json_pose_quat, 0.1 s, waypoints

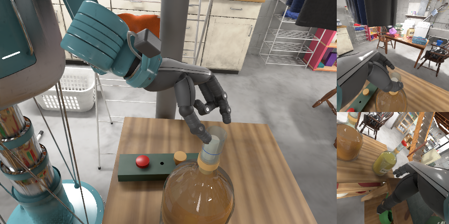R 385 -140 335, 0 0 -100, 100 0 0, 96, tips 15 -12 123, 21 106 124, 4 106 125. L 579 178 373, 71 0 -70, 0 -100 0, 30, tips 15 -16 124, 15 -77 126, 6 -44 74. Base. Camera 682 -91 622, -46 61 -64, 76 65 7
{"right": {"position": [0.385, -0.140, 0.335], "rotation": [0.000, -0.707, -0.707, 0.000], "gripper": 0.096, "thumb": [0.015, -0.012, 0.123], "index": [0.021, 0.106, 0.124], "middle": [0.004, 0.106, 0.125]}, "left": {"position": [0.579, 0.178, 0.373], "rotation": [0.002, 0.922, -0.001, 0.386], "gripper": 0.030, "thumb": [0.015, -0.016, 0.124], "index": [0.015, -0.077, 0.126], "middle": [0.006, -0.044, 0.074]}, "base": [0.000, 0.000, 0.000]}

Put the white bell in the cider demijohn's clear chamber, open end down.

{"left": {"position": [0.554, 0.178, 0.386], "rotation": [0.001, 0.923, -0.003, 0.384], "gripper": 0.029}}
